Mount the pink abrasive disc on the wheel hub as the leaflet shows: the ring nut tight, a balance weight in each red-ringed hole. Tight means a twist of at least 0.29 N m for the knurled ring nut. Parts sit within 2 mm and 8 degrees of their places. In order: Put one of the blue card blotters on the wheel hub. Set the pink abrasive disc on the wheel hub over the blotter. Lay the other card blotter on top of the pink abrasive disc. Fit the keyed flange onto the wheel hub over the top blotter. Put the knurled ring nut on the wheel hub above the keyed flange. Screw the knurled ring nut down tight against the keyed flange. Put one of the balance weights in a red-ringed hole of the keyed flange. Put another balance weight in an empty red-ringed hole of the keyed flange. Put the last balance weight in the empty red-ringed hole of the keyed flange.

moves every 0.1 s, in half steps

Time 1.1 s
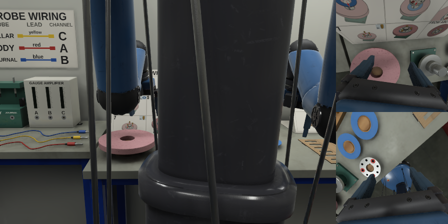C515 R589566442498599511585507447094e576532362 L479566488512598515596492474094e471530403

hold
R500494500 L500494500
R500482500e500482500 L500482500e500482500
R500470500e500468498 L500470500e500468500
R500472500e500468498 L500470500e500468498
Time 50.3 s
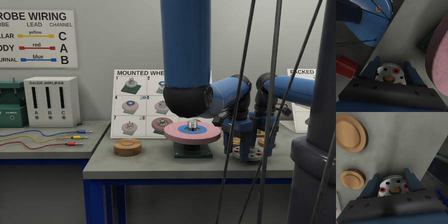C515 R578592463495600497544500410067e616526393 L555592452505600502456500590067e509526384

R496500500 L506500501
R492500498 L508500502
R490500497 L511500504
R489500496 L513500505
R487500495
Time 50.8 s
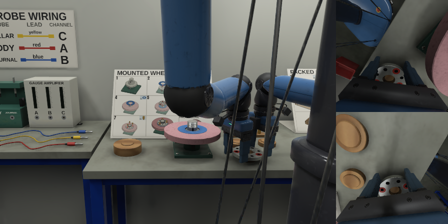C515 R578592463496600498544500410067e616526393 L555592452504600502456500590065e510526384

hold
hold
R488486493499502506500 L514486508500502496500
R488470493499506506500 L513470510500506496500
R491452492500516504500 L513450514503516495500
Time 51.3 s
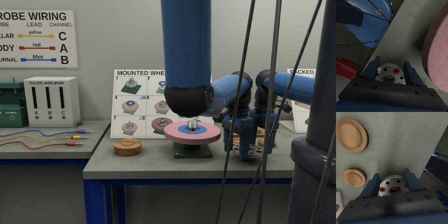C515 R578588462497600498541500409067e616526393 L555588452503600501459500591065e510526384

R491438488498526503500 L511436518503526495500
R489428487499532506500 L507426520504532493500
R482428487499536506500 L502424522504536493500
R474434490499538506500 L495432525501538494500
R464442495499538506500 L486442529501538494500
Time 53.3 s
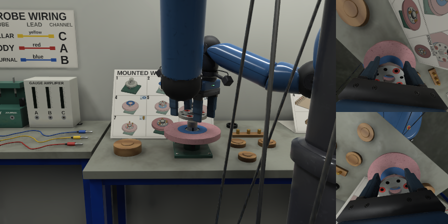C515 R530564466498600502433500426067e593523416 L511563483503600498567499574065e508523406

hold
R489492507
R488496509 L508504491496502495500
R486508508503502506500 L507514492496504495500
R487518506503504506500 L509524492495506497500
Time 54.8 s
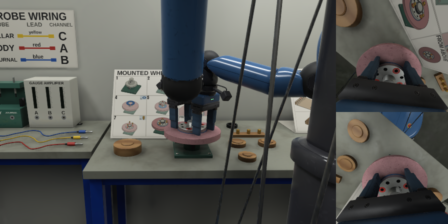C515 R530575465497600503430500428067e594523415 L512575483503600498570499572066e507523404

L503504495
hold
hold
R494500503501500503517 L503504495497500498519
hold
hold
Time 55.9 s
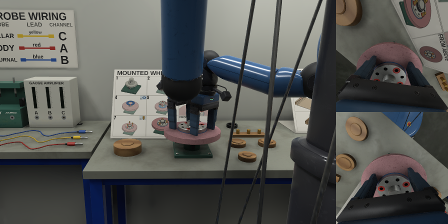C515 R529574466496600504431500428084e594524415 L512574482504600496570500572084e507523405

R506456510505490503500 L477460501
R514450528513482505500 L444462501504500500500
R522456542518474505500 L426470501511500504500
R524464551519470506500 L427478502520500509500
R525474549520470505500 L432480507527498513500
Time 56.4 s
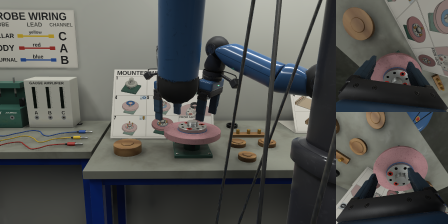C515 R532563473490599513443505418084e597524414 L500566483501600503570497572084e505524402

R520482541523470504500 L429480508531498515500
R515486534523470504500 L424478508531500515500
R515488534524472502500 L420478507532500516500
R517488535525472500500 L413476508532498516500
R518486538525472500500 L406474507532498516500
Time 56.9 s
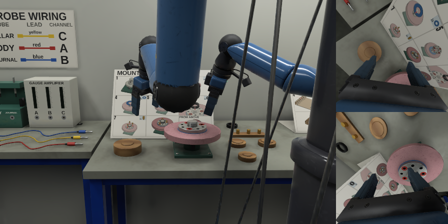C515 R538558485480593531470524408084e602525411 L476560485487593534570484569084e504526390

R518488540525472500500 L412476505529498514500
R520488541526472499500 L428480505523500513500
R522486542527472497500 L454486504514500508500
R523486545527474497500 L480492503
R523486548527474497500
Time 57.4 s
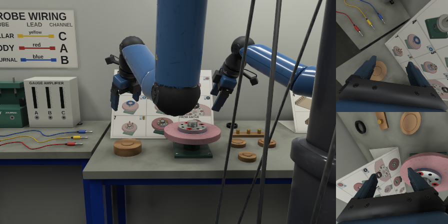C515 R544555496471584546496547412084e607526408 L460555486479584550572478566084e504526386

R525486549528476495500 L500500500502500501500
R524486543526478494500
R519488536522482494500
R515484529517486491500
R517474526512486486500
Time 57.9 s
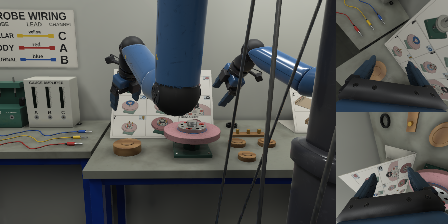C515 R549551507466575557515564425084e608526407 L460555486479584550572478566084e504526386

R520472530511484481497
R524482539509480475500
R531492550509478473500
R538496558511478472500
R541500562511478472495
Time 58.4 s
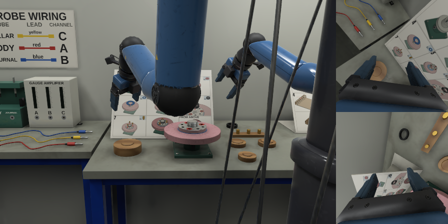C515 R557547519472576558544564437081e605525416 L460555486479584550572478566084e504526386

R541500562510478471500
R541500562507478472500
R541500562507478472500
R538504558509478473497
R534512554509478473500
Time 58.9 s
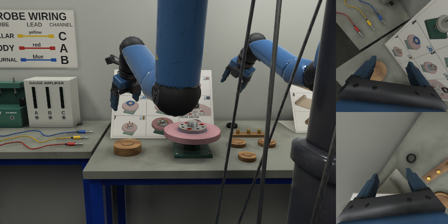C515 R568547537480578559572553454075e603522428 L460555486479584550572478566084e504526386

R528524544507478472500
R523534532505476471500
R514548520505476471497
R508560509505478471500
R503570502505476471500
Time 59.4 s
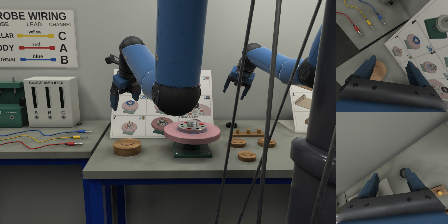C515 R573559545489579560591532475072e603520434 L460555486479584550572478566084e504526386

R501572498504476472500
R502572497504478472497
R504572498502476471500
R503566499500478475500
R500552500502484480500
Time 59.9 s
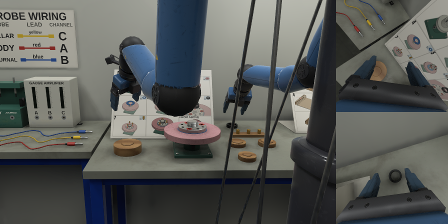C515 R574579545496580560600507497069e601519435 L460555486479584550572478566084e504526386

R498534499501490487500
R501514498
hold
R501498498
hold
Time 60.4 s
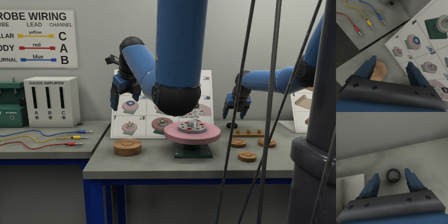C515 R574583545498580560600501502069e600519436 L460555486479584550572478566084e504526386

hold
R501520510501498498496
R501540519501498498495
R500544516
R500536504
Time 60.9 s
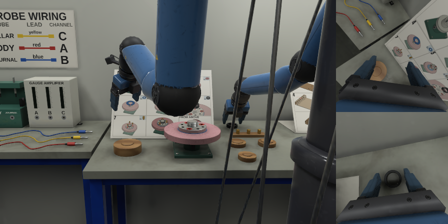C515 R574591547499580560600500503064e599516441 L460555486479584550572478566084e504526386

R501524498
R499512497
hold
hold
R500500500500500500474
hold
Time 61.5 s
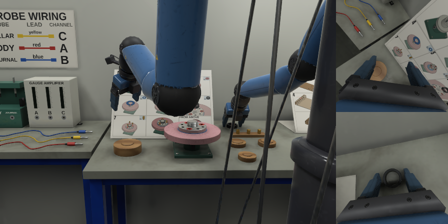C515 R574594547498580560600500503064e598515442 L460555486479584550572478566084e504526386

hold
hold
hold
hold
hold
hold
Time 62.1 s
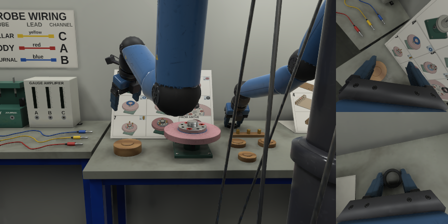C515 R574594547498580560600500503049e598515442 L460555486479584550572478566084e504526386

R494484483500496500500
R485466462500492500500
R477454439500490500500
R471450421497486501500
R468448415496486502500
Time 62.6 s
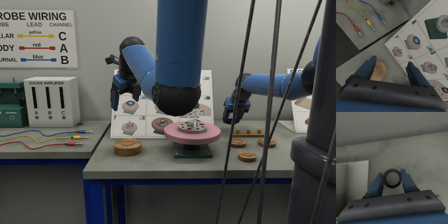C515 R568583532493581559599500512049e602522427 L460555486479584550572478566084e504526386

R468448415498490503500
R465450416500490504500
R465450416499488506500
R465452416497486505500
R461452416498486503500
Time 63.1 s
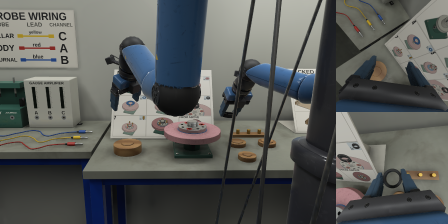C515 R559570509483581556597505523049e608526408 L460555486479584550572478566084e504526386

R455454417499484502500
R450456419499480502500
R441460421501478498500
R434466426503476495500
R422476435503474495500
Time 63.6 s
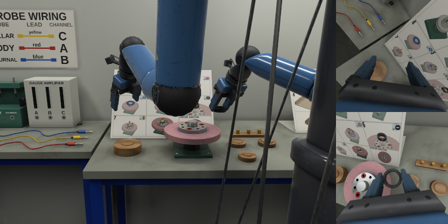C515 R546559489475581554592503539049e613527399 L460555486479584550572478566084e504526386

R413486443503474495500
R405498453504474498500
R405508460502476501500
R425520469501484503500
R454526481501490503500
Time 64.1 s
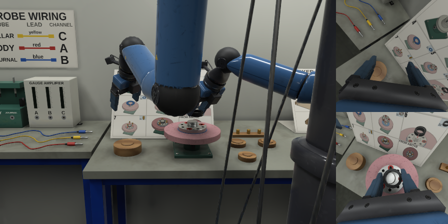C515 R522561476465580549582500558049e608526403 L460555486479584550572478566084e504526386

R477518492
hold
hold
hold
R500508500
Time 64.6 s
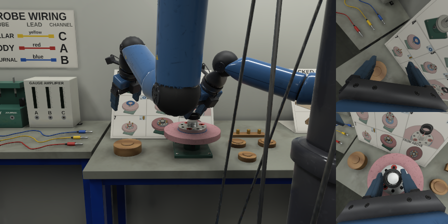C515 R520563476464579549581500559049e607526404 L460555486479584550572478566084e504526386

R500518500
R500518500
R500514500
R500514500
R500514500
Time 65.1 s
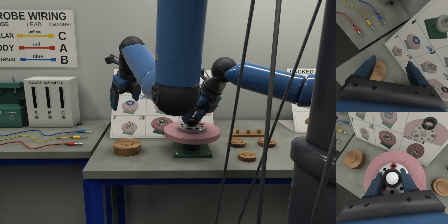C515 R520567476464580549581500559049e608526404 L460555486479584550572478566084e504526386

R501510498
hold
hold
R500502500500500500510
hold
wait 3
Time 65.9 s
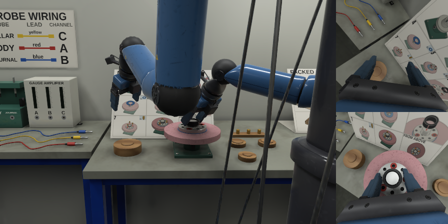C515 R520568476464579549581500559059e608526404 L460555486479584550572478566084e504526386

hold
R501500498496500495500
R501502498489500491500
R503504499482500487500
R503504499476500482500
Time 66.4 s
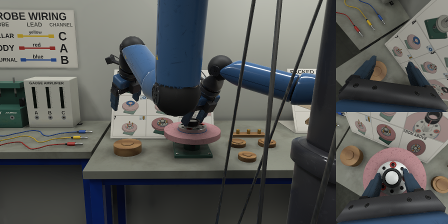C515 R520569475470586540581500559059e604526406 L460555486479584550572478566084e504526386

R502504497474500481500
R502502497474500481500
R502502497472500480500
R502502497472500480500
R503502495472500480500
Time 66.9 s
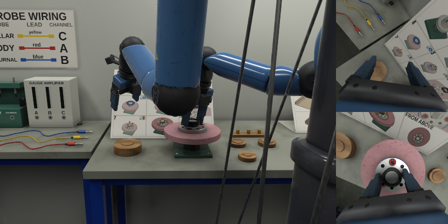C515 R521570475488598517581500559059e592523416 L460555486479584550572478566084e504526386

R503500495474500481500
R502498497477500484500
R503498499482500487500
R503498499489500491500
hold
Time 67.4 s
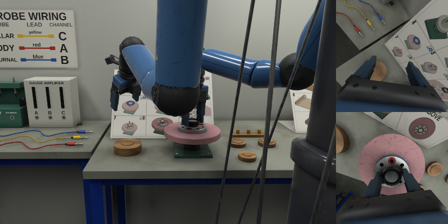C515 R521570474500600500581500559059e584519424 L460555486479584550572478566084e504526386

R501500498498500499500
hold
R500500500500500500479
hold
hold
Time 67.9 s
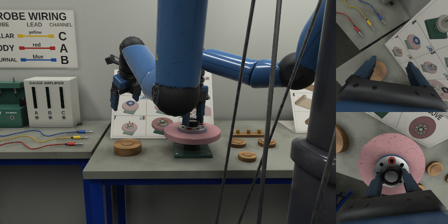C515 R521570474500600500581500559050e583518424 L460555486479584550572478566084e504526386

hold
hold
hold
R502498501500516500500
R502500501500546500500
R502500501500574500500
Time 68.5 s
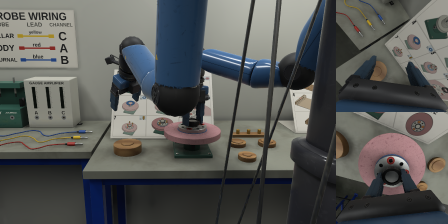C515 R521570474500600500589500546049e583519424 L460555486479584550572478566084e504526386

R502500501500594500500
R502500501500604500500
R502500501500606500500
R502500501498606499500
R502500501498608499500
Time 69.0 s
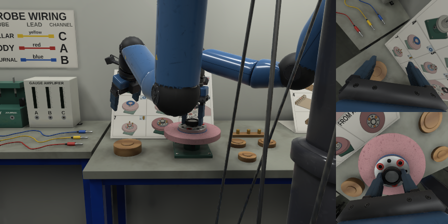C515 R521570474499600500589501455049e583519424 L460555486479584550572478566084e504526386

R504500500499608497500
R504500500499608497500
R504500500499606497500
R504500500499606497500
R504500500498608499500
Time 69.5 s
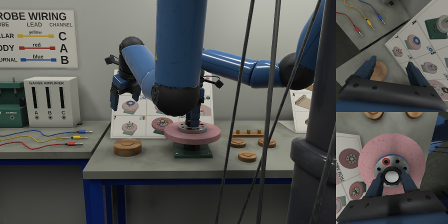C515 R521570474499600501510501401049e583519424 L460555486479584550572478566084e504526386

R505500498498608499500
R505500498497606498500
R505500498497606498500
R504500498498608499500
R504500498498608499500
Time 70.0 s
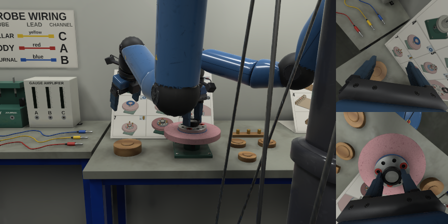C515 R521570474500600501421501438049e583519424 L460555486479584550572478566084e504526386

R504500498497606501500
R504500498497606501500
R504500498497606501500
R502498497497608501500
R502498497497608501500
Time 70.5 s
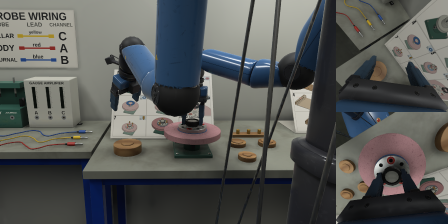C515 R521570474500600501406500533049e583518424 L460555486479584550572478566084e504526386

R502498497499606502500
R502500497500606500500
R502500497500608500500
R501500498500606500500
R501500498500606500500
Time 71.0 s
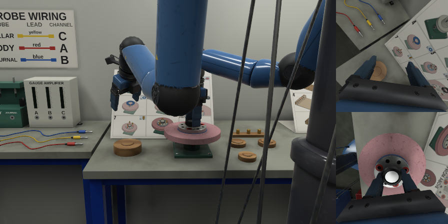C515 R521571474500600500477500597049e583518424 L460555486479584550572478566084e504526386

R501498498500596500500
R501498498500578500500
R501498498500554500500
R500498500500524500500
hold
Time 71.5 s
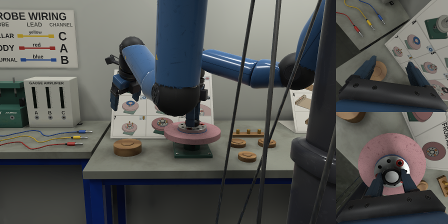C515 R521571474500600500537500593049e583519424 L460555486479584550572478566084e504526386

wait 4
R500496500
hold
hold
R500496500500500500510
R500496500500500500507
hold
hold
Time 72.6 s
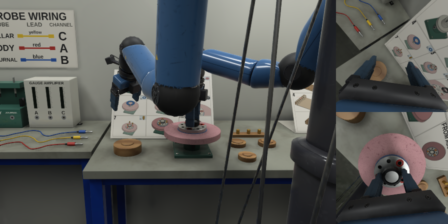C515 R521570474500600500537500593056e583519424 L460555486479584550572478566084e504526386

hold
hold
R501500498500484500500
R501500498500454500500
R501500498500426500500
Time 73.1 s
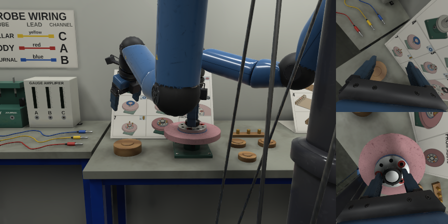C515 R521570474500600500515500599056e583519424 L460555486479584550572478566084e504526386

R500500500500408500500
R500500500500398500500
R502500501500396500500
R502500501500396500500
R500500500500394500500
